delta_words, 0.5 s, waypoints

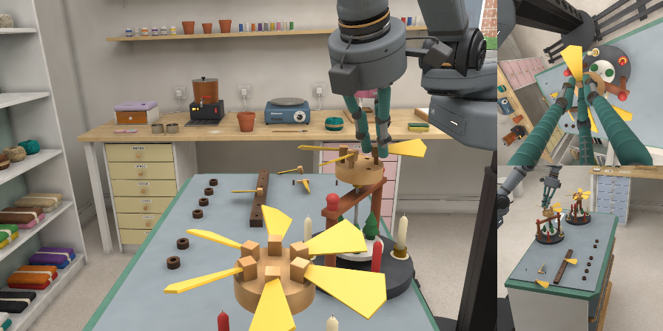R 207 179 595, 27 89 36, 27 29 -92, 18. Base. Camera 1256, -1 33 94, 100 4 0

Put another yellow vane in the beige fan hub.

R right 1 down 3 tipleft 1 close 18 B500500500
